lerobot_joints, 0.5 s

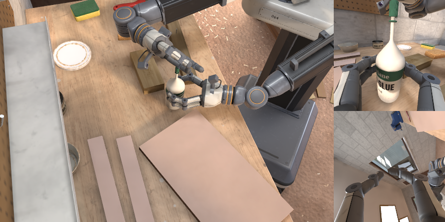R joints 37 82 166 93 -111 117, 585 -289 1126, 29 95 10, -50 24 -83, 33, tips 0 -21 146, 12 7 141, -12 52 147. L joints -33 68 128 109 -41 -30, 556 -337 957, 32 -94 -9, -95 -32 -2, 42, tips 0 31 144, 12 -27 146, -12 -28 146. Torso joints 673. Camera 1106 -106 1780, -49 -22 -85, -47 88 5
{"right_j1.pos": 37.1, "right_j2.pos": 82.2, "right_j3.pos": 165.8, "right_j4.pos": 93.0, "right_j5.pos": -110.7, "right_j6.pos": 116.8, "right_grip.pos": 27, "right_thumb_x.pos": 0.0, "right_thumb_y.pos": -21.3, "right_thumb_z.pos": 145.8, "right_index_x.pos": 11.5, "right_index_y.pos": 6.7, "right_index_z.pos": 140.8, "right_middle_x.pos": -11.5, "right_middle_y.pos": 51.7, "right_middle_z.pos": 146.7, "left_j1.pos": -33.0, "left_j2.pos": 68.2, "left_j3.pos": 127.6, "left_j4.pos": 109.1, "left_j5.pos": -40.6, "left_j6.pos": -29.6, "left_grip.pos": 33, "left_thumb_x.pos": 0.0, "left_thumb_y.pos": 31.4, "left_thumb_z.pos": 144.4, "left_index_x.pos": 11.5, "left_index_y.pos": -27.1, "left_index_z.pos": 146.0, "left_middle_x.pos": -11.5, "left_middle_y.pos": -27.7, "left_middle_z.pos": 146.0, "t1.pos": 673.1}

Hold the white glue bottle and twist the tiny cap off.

{"right_j1.pos": 34.9, "right_j2.pos": 100.6, "right_j3.pos": 143.0, "right_j4.pos": 52.1, "right_j5.pos": -107.8, "right_j6.pos": 133.9, "right_grip.pos": 27, "right_thumb_x.pos": 0.0, "right_thumb_y.pos": -24.2, "right_thumb_z.pos": 145.8, "right_index_x.pos": 11.5, "right_index_y.pos": 23.1, "right_index_z.pos": 146.8, "right_middle_x.pos": -11.5, "right_middle_y.pos": 28.9, "right_middle_z.pos": 146.7, "left_j1.pos": -33.0, "left_j2.pos": 68.1, "left_j3.pos": 128.1, "left_j4.pos": 109.1, "left_j5.pos": -40.5, "left_j6.pos": -29.7, "left_grip.pos": 21, "left_thumb_x.pos": 0.0, "left_thumb_y.pos": 0.0, "left_thumb_z.pos": 131.9, "left_index_x.pos": 11.5, "left_index_y.pos": 0.1, "left_index_z.pos": 135.8, "left_middle_x.pos": -11.5, "left_middle_y.pos": -3.3, "left_middle_z.pos": 138.6, "t1.pos": 672.9}
